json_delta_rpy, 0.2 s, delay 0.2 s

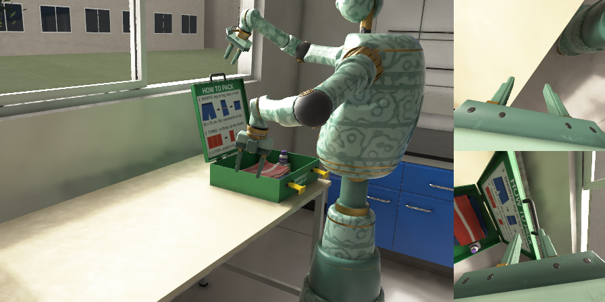R 592 -378 550, 47 -16 -87, 81 -30 50, 35. L 346 290 242, 18 0 -98, -98 0 -18, 60. Base. Camera 69 1622 684, 24 -93 -27, -96 -26 3

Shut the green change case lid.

{"right": {"position": {"x": 5.7, "y": -2.3, "z": -5.4}, "grip": 0.29}}
